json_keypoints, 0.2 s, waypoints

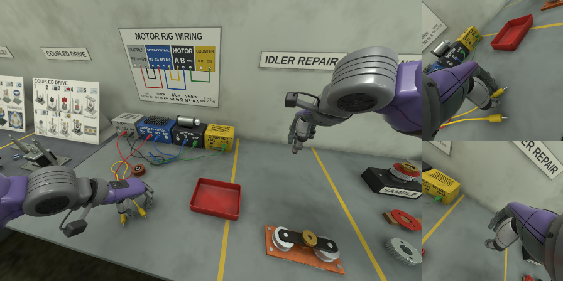R 456 -309 193, 0 0 -100, 87 -50 0, 26, tips 15 26 124, 23 67 125, 6 67 125, -10 40 66. L 448 156 15, 0 0 -100, -61 79 0, 24, tips 15 -27 124, 24 -66 125, 6 -66 125, -10 -40 66. Base. Camera 182 -16 444, 79 -15 -59, -18 -98 0
{"right": {"points": [455.9, -308.2, 312.9, 435.4, -297.0, 192.9, 475.7, -320.1, 192.9], "thumb": [15.1, 25.7, 124.3], "index": [23.3, 66.9, 124.8], "middle": [6.1, 67.2, 125.2], "ring": [-10.0, 40.3, 66.2]}, "left": {"points": [447.5, 156.3, 134.6, 434.5, 173.8, 14.6, 461.4, 138.9, 14.7], "thumb": [14.9, -26.9, 124.2], "index": [23.7, -66.0, 125.4], "middle": [6.1, -65.9, 125.3], "ring": [-10.0, -40.1, 66.0]}, "base": [0.0, 0.0, 0.000]}

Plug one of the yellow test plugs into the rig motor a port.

{"right": {"points": [456.1, -308.2, 312.8, 435.7, -297.0, 192.8, 475.8, -320.1, 192.8], "thumb": [15.1, 26.1, 124.2], "index": [23.3, 66.8, 124.8], "middle": [6.0, 67.7, 125.1], "ring": [-10.0, 40.1, 65.9]}, "left": {"points": [447.5, 156.5, 133.2, 437.4, 170.0, 13.2, 458.2, 143.1, 13.2], "thumb": [14.9, -31.9, 124.2], "index": [23.6, -61.1, 125.4], "middle": [6.1, -61.0, 125.3], "ring": [-10.0, -40.1, 66.1]}, "base": [0.2, 0.0, 0.000]}
